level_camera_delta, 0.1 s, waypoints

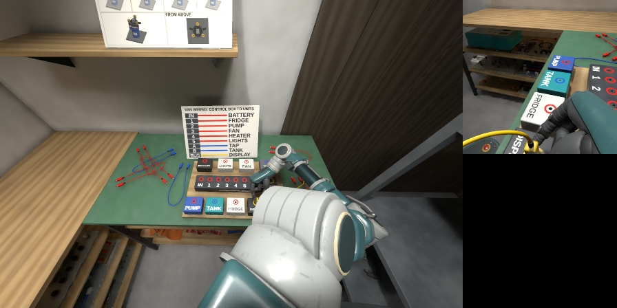R 114 628 293, -4 79 -61, -100 -4 2, 2, tips 16 35 124, 16 58 125, 7 45 63, -10 43 56, -22 42 51. Base. Head -54 49. Camera 1521, 0 76 65, 100 0 0

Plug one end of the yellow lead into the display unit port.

R501505500500500499498t504532485i507468483m500500500r500500500l501499500 B500500500 E503500
